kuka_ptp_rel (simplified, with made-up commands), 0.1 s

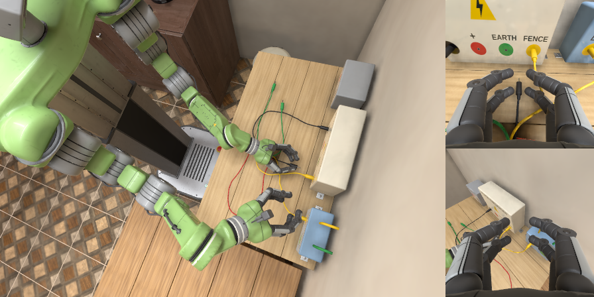R joints 13 6 63 67 84 -119 94, 642 -147 1152, 58 58 -58, 71 -71 0, 31, tips 18 -24 147, 18 24 146, -18 24 146, -18 -24 146. L joints -29 -21 47 71 -24 -52 147, 614 25 890, 89 0 -46, 0 -100 1, 20, tips 18 18 146, 18 -18 146, -18 -17 147, -18 17 147. Torso joints 712. Base. Camera 629 -198 1847, -28 20 -94, 92 34 -20

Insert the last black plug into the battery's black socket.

R: GRIP(32.1)
L: PTP_REL {A1 0.04, A2 0.21, A3 -0.44, A4 -0.28, A5 -0.44, A6 0.50, A7 0.27}
L: GRIP(13.1)
L: SET_thumb({thumb_x 0.0, thumb_y 4.2, thumb_z 2.0})
L: SET_index({index_x 0.0, index_y -7.2, index_z 3.0})
L: SET_middle({middle_x 0.0, middle_y -8.3, middle_z 4.0})
L: SET_ring({ring_x 0.0, ring_y 8.6, ring_z 4.0})
